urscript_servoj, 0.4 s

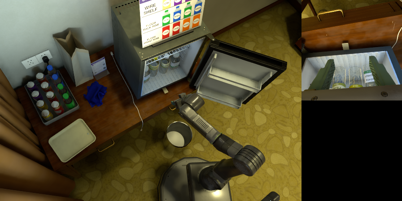R joints -39 10 90 -9 54 19, 482 225 982, 42 18 -89, -40 92 0, 60. Torso joints 270. Base. Camera -70 536 2343, 38 -10 -92, -6 -99 9
servoj([-0.6852, 0.1705, 1.5742, -0.1585, 0.9449, 0.3385])
rq_move(116)
set_torso([0.270])
set_base([0.000, 0.000, 0.0000])

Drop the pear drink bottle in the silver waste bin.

servoj([-0.7619, 0.1155, 1.6108, -0.4864, 0.7628, 0.7223])
set_base([0.000, 0.000, -0.0001])
